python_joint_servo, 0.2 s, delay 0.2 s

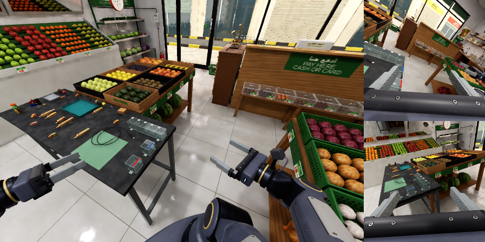R joints 48 -45 -37 143 54 76 63, 220 -315 262, 97 20 -15, 20 -98 -5, 110. L joints 2 2 -14 117 68 74 85, 407 132 291, 32 -94 -14, -83 -35 44, 110. Torso joints 423. Base. Camera 45 -41 647, 66 -37 -65, -49 -87 0
right.servo_j([0.829, -0.789, -0.652, 2.492, 0.945, 1.320, 1.099])
right.gripper.move(0.110)
left.servo_j([0.042, 0.036, -0.245, 2.038, 1.188, 1.286, 1.476])
left.gripper.move(0.110)
torso.move(0.423)
base.move(0.000, 0.000, 0.000)

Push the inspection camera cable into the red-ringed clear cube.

right.servo_j([0.830, -0.791, -0.654, 2.492, 0.943, 1.322, 1.100])
left.servo_j([0.042, 0.032, -0.245, 2.041, 1.188, 1.286, 1.475])
base.move(0.050, -0.002, -0.134)
